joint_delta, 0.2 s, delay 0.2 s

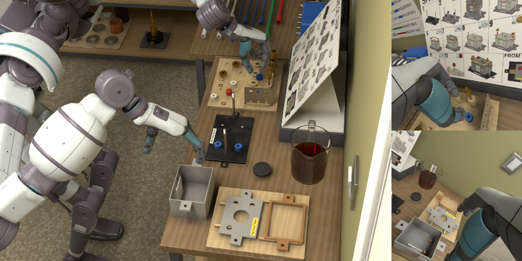R joints 78 77 -18 130 -105 92 -137, 580 -380 1118, 0 0 -100, 100 0 0, 119, tips 21 -14 152, 30 130 154, 6 130 155. L joints 137 48 -106 121 58 -86 120, 728 170 983, 14 -16 -98, -76 -65 0, 14, tips 21 -34 153, 23 -82 155, 9 -54 93. Torso joints 379. Base. Camera 934 -1412 2238, -19 69 -70, 98 20 -7

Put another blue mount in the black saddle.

R501500500500501501500500t500500500 L477495477500465518523501t500501500i500500500m500500500 B500500500
